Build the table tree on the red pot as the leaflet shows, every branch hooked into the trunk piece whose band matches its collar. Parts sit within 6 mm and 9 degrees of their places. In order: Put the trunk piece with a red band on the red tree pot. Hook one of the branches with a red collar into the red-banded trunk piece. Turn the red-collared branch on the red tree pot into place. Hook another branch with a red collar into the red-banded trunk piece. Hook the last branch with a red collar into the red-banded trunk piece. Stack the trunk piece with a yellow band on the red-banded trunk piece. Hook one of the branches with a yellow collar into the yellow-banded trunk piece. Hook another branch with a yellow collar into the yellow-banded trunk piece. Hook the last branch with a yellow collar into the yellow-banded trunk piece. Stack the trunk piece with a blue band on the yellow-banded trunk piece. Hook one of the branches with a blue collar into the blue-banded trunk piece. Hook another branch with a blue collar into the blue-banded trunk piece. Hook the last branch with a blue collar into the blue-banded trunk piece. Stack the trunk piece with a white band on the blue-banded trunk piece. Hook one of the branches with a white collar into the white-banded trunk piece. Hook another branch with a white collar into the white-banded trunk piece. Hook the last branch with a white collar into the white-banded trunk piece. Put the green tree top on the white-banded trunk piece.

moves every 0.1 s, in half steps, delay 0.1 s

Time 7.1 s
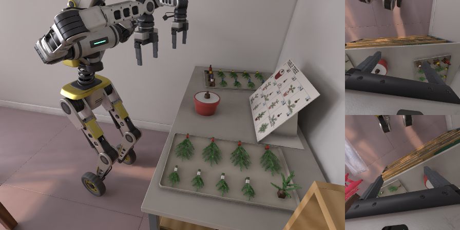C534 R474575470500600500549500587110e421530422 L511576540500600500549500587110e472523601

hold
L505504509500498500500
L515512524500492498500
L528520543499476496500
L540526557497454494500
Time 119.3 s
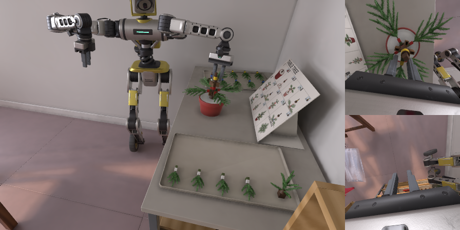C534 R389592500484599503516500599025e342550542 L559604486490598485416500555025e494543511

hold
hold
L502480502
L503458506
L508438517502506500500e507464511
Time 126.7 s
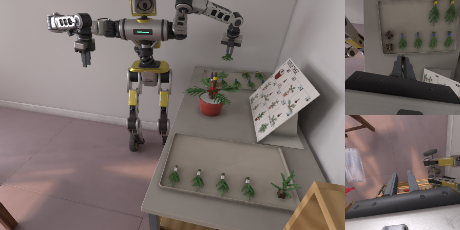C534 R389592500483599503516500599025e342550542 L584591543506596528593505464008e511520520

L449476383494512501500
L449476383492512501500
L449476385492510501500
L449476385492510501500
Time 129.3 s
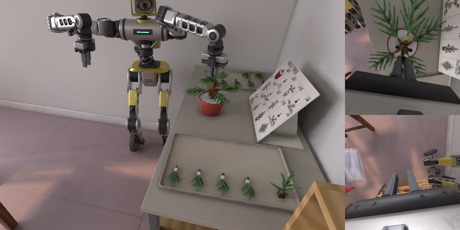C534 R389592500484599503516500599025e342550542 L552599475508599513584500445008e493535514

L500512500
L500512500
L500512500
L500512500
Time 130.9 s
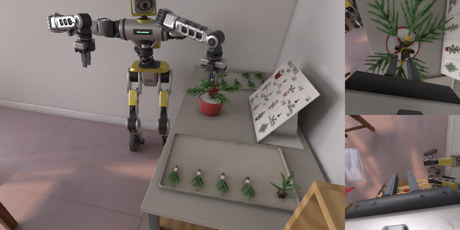C534 R389592500484599503516500599025e342550542 L552604475509599513584500445025e492538513

hold
L500480498
L500458498
L505436505
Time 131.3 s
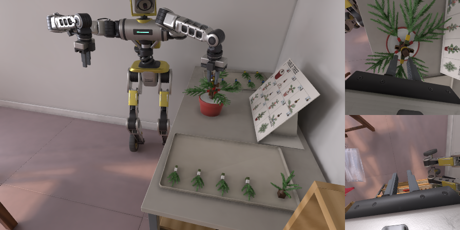C534 R389592500483599503516500599025e342550542 L552601475509599513584500445025e492537514

L512428517e508462515
L527434539502498500500
L540450561504494499500
L555470582506492501500
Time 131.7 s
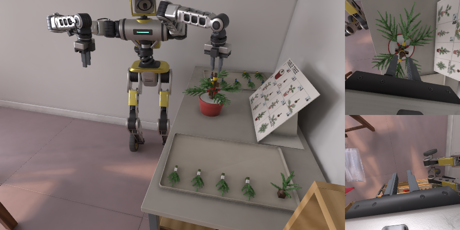C534 R389592500484599503516500599025e342550542 L557586483509599514585500447025e494529517

L564486593506490501500e525474507
L569500600506490499500e531478504
L567508600508490499500e536486501
L567512598508490499500e544490500
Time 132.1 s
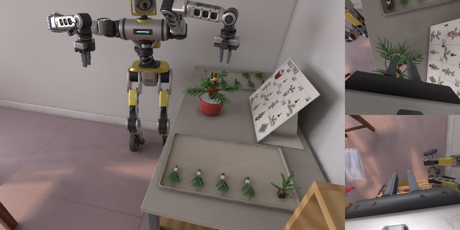C534 R389592500484599503516500599025e342549542 L572585503507598519588503453025e501524518

L567514598508488499500
L567516600508488499500
L567516600508490499500
L567514598508490499500e569494505
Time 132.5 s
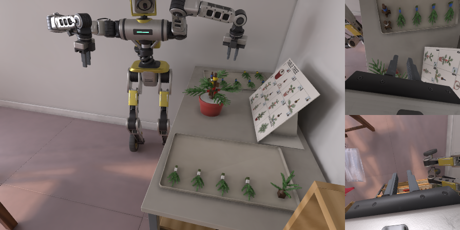C534 R389592500484599503516500599025e342550542 L587588525505597525592505461025e513523518

L567514600508490499500
L567514598506490497500
L567514598508490497500
L567514598508490499500
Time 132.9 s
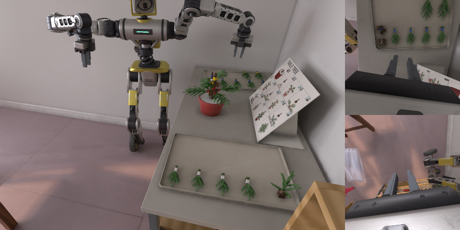C534 R389592500484599503516500599025e342549542 L601592546504595530595506469025e529523520

L569514598508490499500e586510527
L569514598508490497500e585512534
L567516598508490497500e582534528
L565516599508490497500e582544530
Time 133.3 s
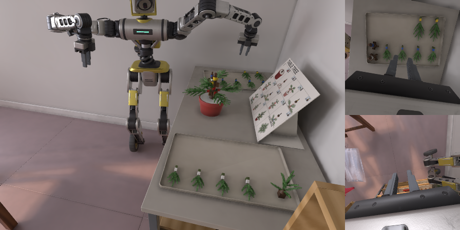C534 R389592500484599503516500599025e342550542 L616595567502593536597507476025e548528526

L567518598508490497500e582538542
L565528597508490497500e579534552
L562540595508490497500
L557556587507490495500
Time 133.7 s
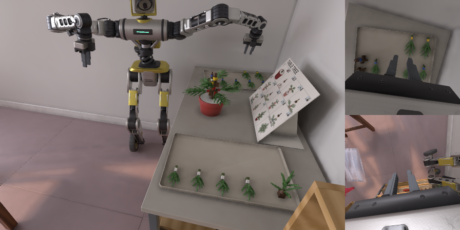C534 R389592500484599503516500599025e342550542 L631601588500591541599507484025e566536536

L550572578507490495500
L538588562506492497500
L528596547504496498500
L516594530502498498500
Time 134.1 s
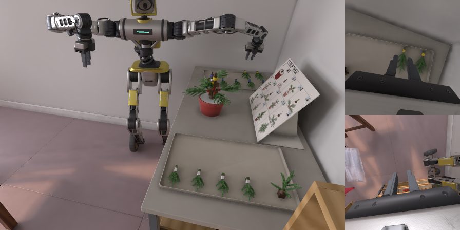C534 R389592500484599503516500599025e342550542 L640619603499589545599506491025e578549547

L508582517
L503560506
L500540502
L500522500
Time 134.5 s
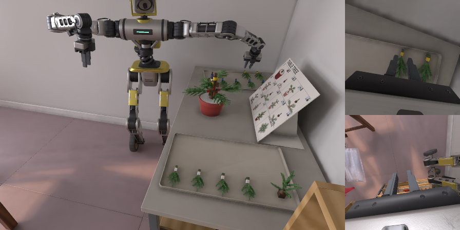C534 R389592500484599503516500599025e342550542 L641633605500589545599505491025e581556551

hold
L500500500
hold
L500502502
L499512508
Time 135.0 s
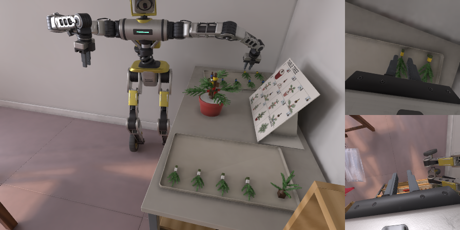C534 R389592500484599503516500599025e342550542 L641634605500589545599505491025e581557552

L498524516
L499532522502502500500
L499536522
L498530518
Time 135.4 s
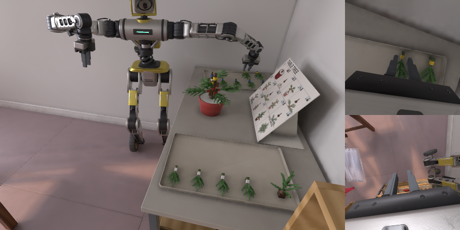C534 R389592500484599503516500599025e342550542 L641639609500589546599505490025e583560555

L499520510e505514509
L501508504e502512502
Le502506500
hold
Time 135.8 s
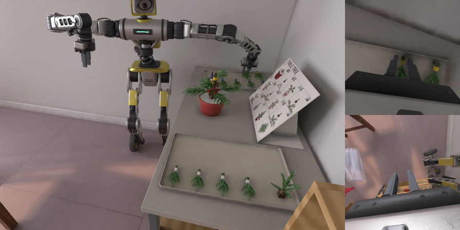C534 R389593500483599503516500599025e342550542 L641643611500589546599505490025e583562556

L500500500500500502475
hold
L500500500500500500500
hold
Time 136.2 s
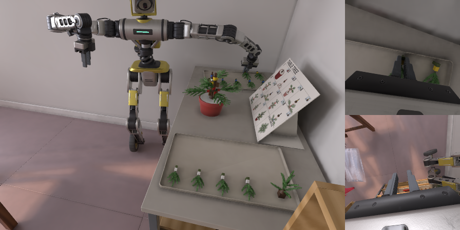C534 R389592500483599503516500599025e342549542 L641643611500589546599506490008e583562557

hold
hold
L500478500
L500452498
L495420491498496498500
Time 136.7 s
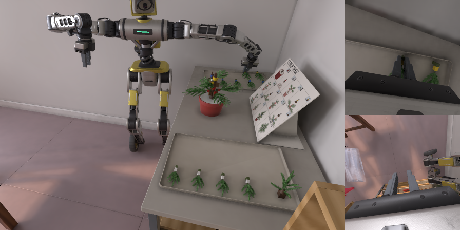C534 R389592500483599503516500599025e342549542 L641639611500589546599505490008e582560555

L490398483498492498500
L480390466496488497500
L471394449495484495500
L461406430493478495500
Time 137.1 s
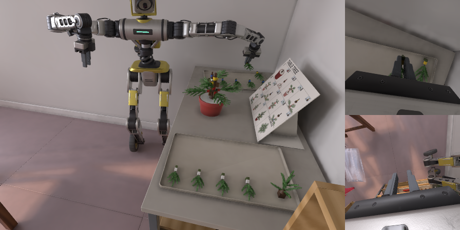C534 R389592500483599503516500599025e342549542 L637618605499590543600502497008e576551544

L451422417493476495500e450454440
L446440406493476495500
L441454399491476495500
L438466393491474495500
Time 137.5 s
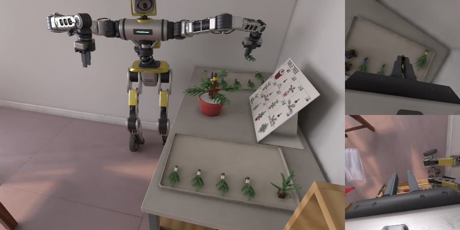C534 R389592500483599503516500599025e342549542 L627602587497592538599498514008e563542530

L438474391493474495500
L438478389494474497500e425488447
L438478389494474497500e426488455
L438478389494474497500
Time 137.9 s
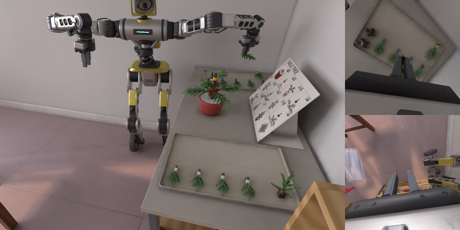C534 R389592500483599503516500599025e342549542 L613596564495595532594495532008e547539519

L436478389494474497500
L436478391492476499500
L438476391492476499500
L440476389494474499500e435496484
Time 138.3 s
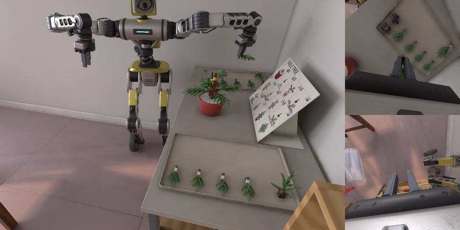C534 R389592500483599503516500599025e342549542 L599590540492596525587495549008e531540512

L438476389494474499500e438496488
L438476391494474499500e444498491
L440476391494474499500e449494496
L438478389494474499500e456480504
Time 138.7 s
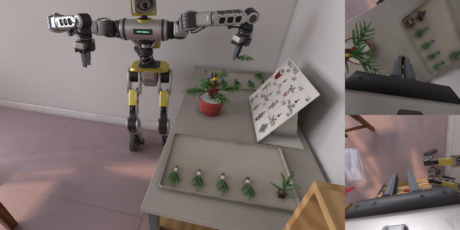C534 R389592500483599503516500599025e342550542 L585585517489598519575495565008e518539510

L438478389494474499500e461468509
L438484391494476501500e467474510
L438494393494476501500e476494503
L443514402494482501500e479514495
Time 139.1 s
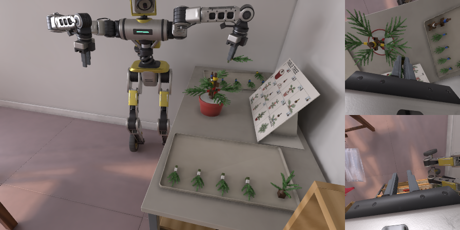C534 R389592500483599503516500599025e342550542 L571581493487598513562498578008e511535512

L449532418496488501500e483524490
L465552444498492500500e485530490
L480564466e487534490
L490558487498498500500e489528491
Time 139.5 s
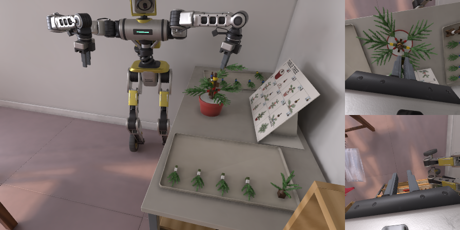C534 R389592500484599503516500599025e342550542 L561589478486598510556499583008e508541509

L496544499e491518495
L498524502
hold
hold
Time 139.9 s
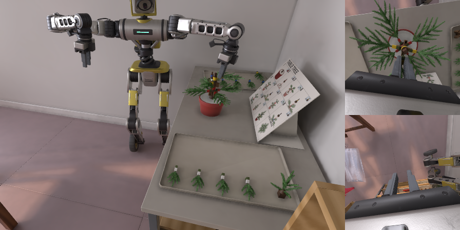C534 R389592500484599503516500599025e342550542 L560597477485599509555500584008e506543509

hold
L502500500
L502504500502500504500
L502506502505500505500
L500508502505500505500
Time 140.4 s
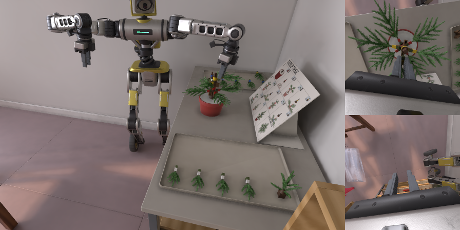C534 R389592500484599503516500599025e342550542 L561598477484598511555500583008e508544509

L500508500
L500508500
L500510500
L500512500
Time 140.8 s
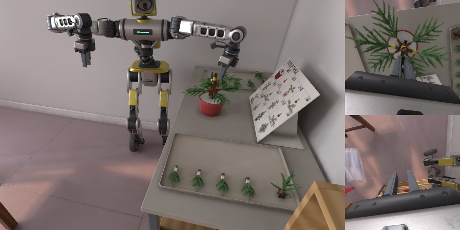C534 R389592500484599503516500599025e342550542 L561599477482598512555500584008e509545508

L500512500
L500510500
L500510500
L500510500
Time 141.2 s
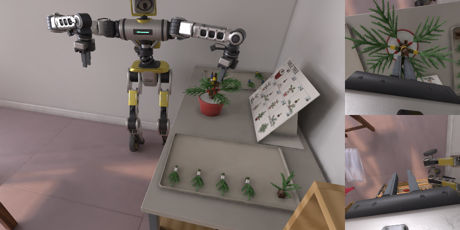C534 R389592500484599503516500599025e342550542 L561602477482598512555500583008e509546508

L500510500
L500510500
L500510500
hold
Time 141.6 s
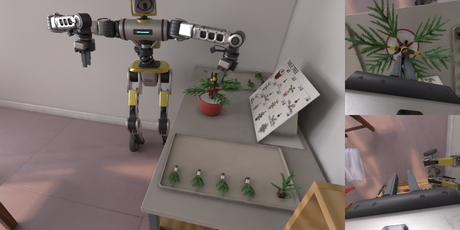C534 R389592500484599503516500599025e342550542 L560604477482598512555500583008e509547508

hold
hold
L500502500500500500517
hold
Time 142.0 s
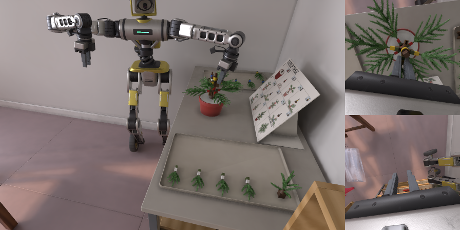C534 R389592500484599503516500599025e342550542 L560604477482598512555500583016e509547508

hold
hold
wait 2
L504484498
L506466497
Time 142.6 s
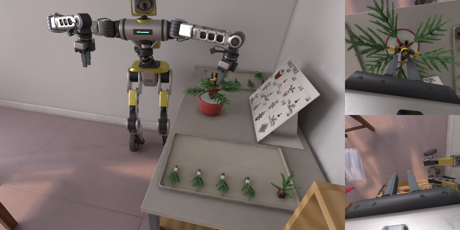C534 R389592500484599503516500599025e342550542 L560604477482598512555500583025e509547508

L509438495
L509416493e524458511
L509402493e528448517
L508398497e531440522
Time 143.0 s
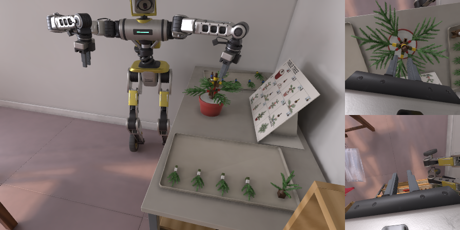C534 R389592500484599503516500599025e342550542 L562589476482598512555500583025e513539510

L504410499e529444523
L500428498e525454523
L500452498e520470516
L500468500e513484508
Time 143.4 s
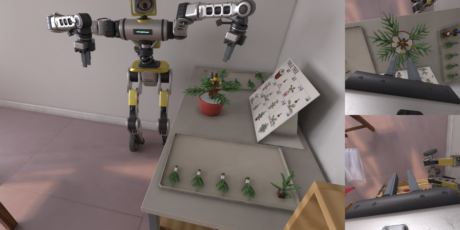C534 R389592500484599503516500599025e342550542 L563571475482598512555500583025e519529515

L502484500e506494503
L500496500e502498502
hold
hold
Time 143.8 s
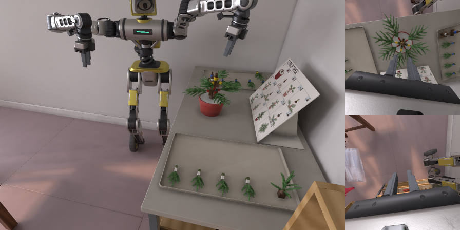C534 R389592500484599503516500599025e342550542 L563568475482598512555500583025e520528515

R500500500
R500510500e500508500 L500510500e500510500
R500524500e500524500 L500526500e500524500
R500540500e500540500 L500540500e500540498
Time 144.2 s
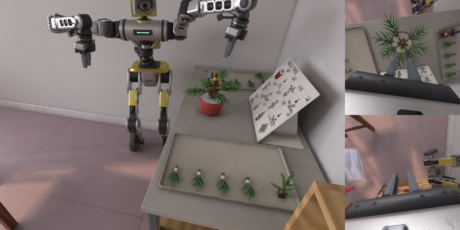C534 R389595500483599503516500599025e342552542 L563571475482598512555500584025e519531515

R500550500e498546500 L500550500e498546498
R500554500e498548500 L500552500e498548498
R500548500e500546500 L500548500e500546498
R500544500e500544500 L500546500e500544498
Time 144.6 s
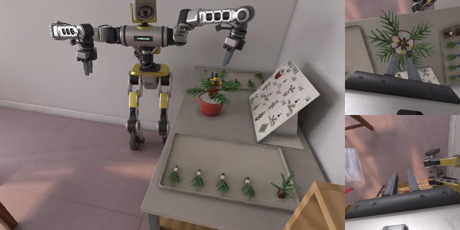C534 R389606500484599503516500599025e342562542 L563582475482598512555500583025e519541515

R500538500e500540500 L500540500e502540500
R500526500e502534500 L500526500e506534503
R500510500
hold
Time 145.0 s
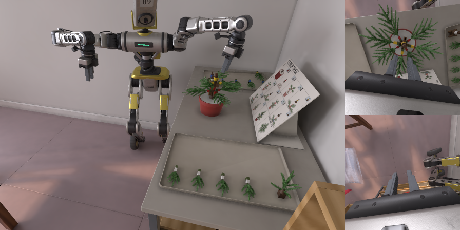C534 R389612500483599503516500599025e342569542 L563588475482598512555500583025e520548515

hold
hold
hold
L512502515
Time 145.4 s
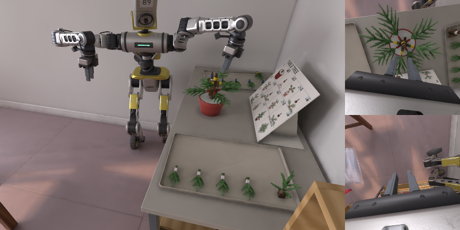C534 R389612500483599503516500599025e342569542 L563588475482598512555500583025e520547515

L527502535500502500500
L544506559502506500500
L558512579502512498500
L568516590501518496500e511486509
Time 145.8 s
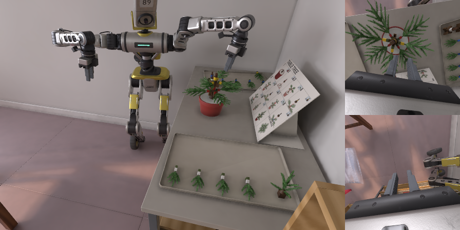C534 R389612500484599503516500599025e342569542 L572589487483598513559499581025e520546516

L571518596503524496500e517486510
L573520600505528495500e525490509
L575520599505530495500e530492510
L575520597506530497500e536494514
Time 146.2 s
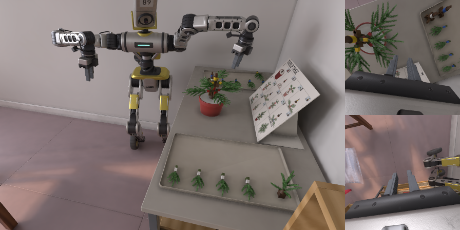C534 R389612500484599503516500599025e342569542 L588593508489598518573495568025e525543518

L573518598506530497500e540494515
L575518597506530497500e542496517
L573520598508530497500e547496520
L573520598508530497500e549504518
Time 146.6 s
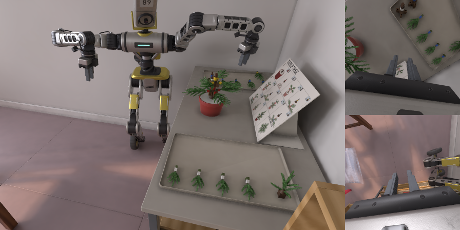C534 R389612500484599503516500599025e342569542 L605598529496597524586491550025e535542522

L573520596508530497500e552516514
L575520595508530497500e557516517
L575520595508530499500e559520521
L573518598510530499500e562524524
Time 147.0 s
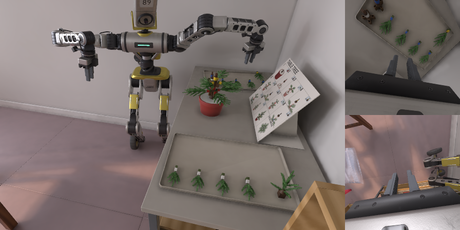C534 R389612500484599503516500599025e342569542 L621602549503595530595488529025e548546526

L573518598510530499500
L575518597510530499500
L575520597510528501500e566530544
L573522596510528501500
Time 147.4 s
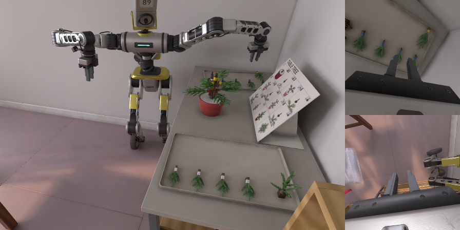C534 R389612500484599503516500599025e342569542 L637606571510593535599487507025e562551535

L573524596512528500500
L570530594512528500500
L568542592510526501500
L563556583508522501500
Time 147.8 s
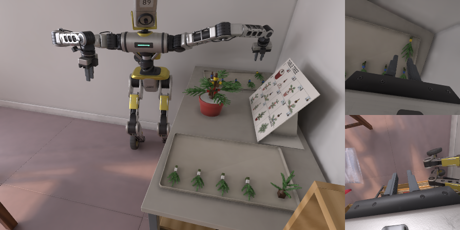C534 R389612500484599503516500599025e342569542 L653613591516590540598489485025e575558548

L555568572508516501500
L539574550504510499500
L522574531502506498500
L510558515
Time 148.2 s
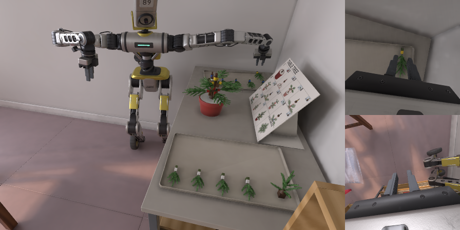C534 R389612500484599503516500599025e342569542 L661628603519589542597490476025e582569559

L505540505
L502520500
hold
hold
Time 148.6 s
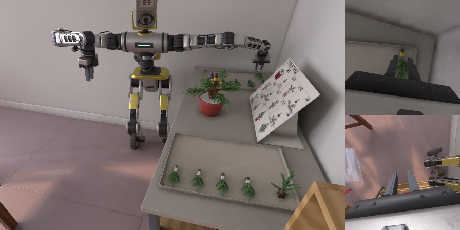C534 R389612500484599503516500599025e342569542 L662634604520588542597490476025e583572560

L500500498
L500502500
L503512508
L504526516500502502500
L506536519498504502500
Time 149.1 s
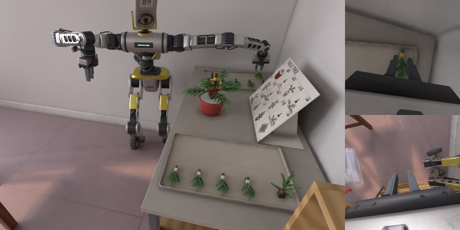C534 R389612500484599503516500599025e342569542 L662636605520589542596490476025e584573561

L506538519
L506530515
L505518509
L502508504
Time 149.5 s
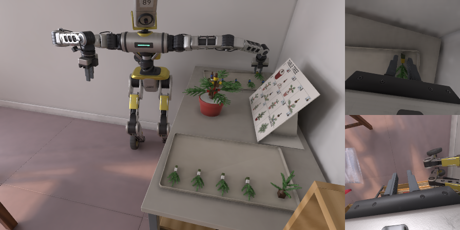C534 R389612500484599503516500599025e342569542 L664643608520589541596491474025e585577566

hold
hold
L500500500500500500475
hold
hold
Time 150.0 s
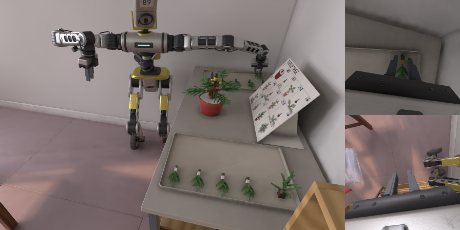C534 R389612500484599503516500599025e342569542 L664643609520589541596490474010e585577566

hold
hold
hold
L500478500
L500452498500502500500
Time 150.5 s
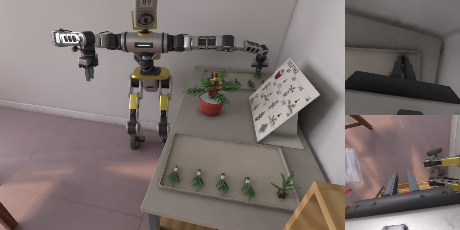C534 R389612500483599503516500599025e342569542 L664643609520589541596491474008e585577566

L495420491500506502500
L486400484499510506500
L474390471499518508500
L460394459498526512500e467428450
